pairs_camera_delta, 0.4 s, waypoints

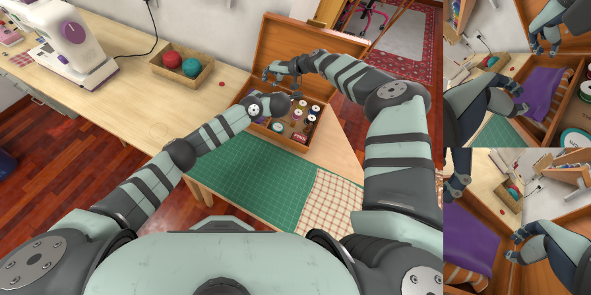R 195 -269 733, -15 33 93, -74 -66 11, 22, tips 12 22 104, 20 57 105, 6 57 105, -9 34 55. L 141 -153 674, 22 23 95, 58 75 -32, 21, tips 13 -22 104, 20 -56 105, 6 -56 105, -9 -33 56. Base. Head 0 62. Camera 1366, 0 -46 -89

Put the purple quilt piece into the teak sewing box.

R: position x=-2 y=-4 z=-4 rotation rx=+0.0 ry=+0.0 rz=+0.0 grip=+1 thumb thumb_x=+0 thumb_y=+0 thumb_z=+0 index index_x=+0 index_y=-1 index_z=+0 middle middle_x=+0 middle_y=+0 middle_z=+0 ring ring_x=+0 ring_y=+0 ring_z=+0 | L: position x=-2 y=-4 z=-4 rotation rx=+0.2 ry=-0.1 rz=+0.1 grip=+1 thumb thumb_x=+0 thumb_y=+0 thumb_z=+0 index index_x=+0 index_y=+0 index_z=+0 middle middle_x=+0 middle_y=+0 middle_z=+0 ring ring_x=+0 ring_y=+0 ring_z=+0 | base forward=+0 left=+0 turn_left=+0.0
